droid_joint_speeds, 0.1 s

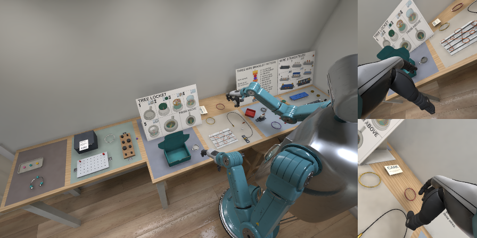R joints 35 15 -24 95 9 -84 28, 563 -186 124, -1 0 -100, 100 -6 -1, 34, tips 16 11 115, 16 76 108, 6 44 75. L joints -15 25 -4 144 10 -84 22, 324 252 105, -1 0 -100, -100 0 1, 96, tips 15 12 123, 21 -106 124, 4 -106 125. Torso joints 361. Base. Camera 83 666 966, 53 -40 -75, -60 -80 0

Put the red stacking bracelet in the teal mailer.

[0.22, 0.01, 0.06, -0.90, 0.14, 0.68, -0.25, 0.78, 0.013, 0.052, -0.005, 0.005, 0.010, -0.006, 0.000, 0.000, 0.000, 0.00, 0.00, -0.01, 0.00, -0.01, -0.01, 0.00, 0.00, 0.000, 0.000, 0.000, 0.000, 0.000, 0.000, 0.000, 0.000, 0.000, 0.000, 0.000, 0.000, 0.00]
